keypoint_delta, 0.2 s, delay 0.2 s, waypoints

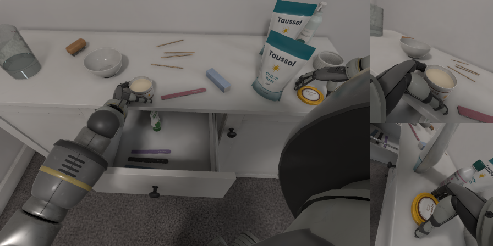R 421 454 429, 0 100 0, -76 0 66, 81, tips 13 -11 103, 18 88 105, 3 90 106, -11 90 102, -23 87 86. L -147 447 428, 61 52 60, 68 4 -73, 81, tips 13 11 103, 20 -89 104, 5 -89 105, -8 -33 56, -18 -32 50. Camera 673, 0 83 57, 100 0 0

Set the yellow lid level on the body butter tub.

R500502500497500503504500497t500505501i500499500m500493500r500493500l500491504 L501501501493499507507500492t500490502i500511501m500508500r500500500l500500501
